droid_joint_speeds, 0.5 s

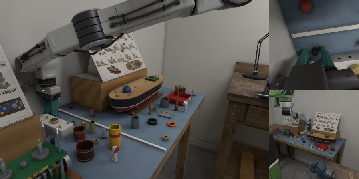R joints -23 72 103 36 -89 -68 85, 955 -2 21, 0 0 -100, -98 18 0, 37. Torso joints 552. Base. Camera 397 559 376, 29 -90 -32, -95 -31 3

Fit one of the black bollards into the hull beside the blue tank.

[0.01, -0.01, -0.01, -0.03, 0.00, 0.01, 0.02, 0.68, 0.000, 0.000, 0.000, 0.000]
